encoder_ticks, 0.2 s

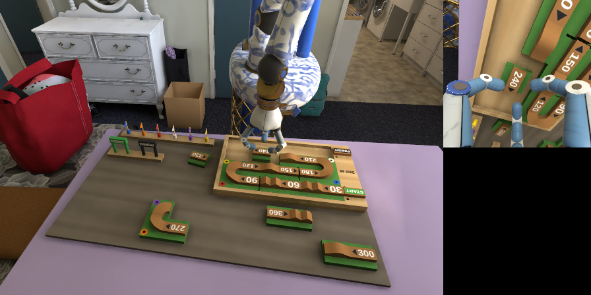R joints -22 35 -28 134 49 21 -37, 385 -16 67, 0 0 -100, 98 -20 0, 45, tips 0 -31 132, 27 16 132, -26 15 133. Torso joints 576. Base. Camera 1018 -97 594, -76 -5 -65, -7 100 0
1795,2450,1731,3569,2609,2287,1631,45,0,-31,132,27,16,132,-26,15,133,576,0,0,2048

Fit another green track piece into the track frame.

1811,2455,1748,3566,2608,2278,1572,45,0,-31,132,27,16,132,-26,15,132,576,0,0,2048
